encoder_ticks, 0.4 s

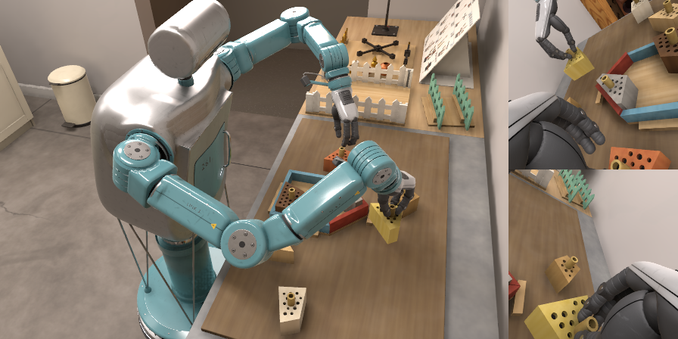R joints 85 18 -41 75 64 -86 -11, 651 -86 135, 0 1 -100, 62 79 1, 9, tips 15 34 124, 24 57 126, 6 57 125. L joints 120 63 -98 122 92 -54 12, 492 179 122, -1 0 -100, -64 77 0, 29, tips 15 -25 125, 24 -69 125, 7 -69 125. Torso joints 174. Base. Camera 637 -829 845, -30 71 -63, 94 33 -7
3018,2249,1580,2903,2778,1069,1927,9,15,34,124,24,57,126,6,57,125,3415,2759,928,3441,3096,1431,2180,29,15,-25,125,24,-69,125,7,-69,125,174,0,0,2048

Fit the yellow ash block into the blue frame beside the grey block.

2955,2288,1546,3271,2624,939,2411,0,16,41,122,23,54,124,6,54,124,3416,2759,928,3441,3095,1431,2181,29,15,-25,125,24,-69,125,7,-70,125,174,0,0,2048
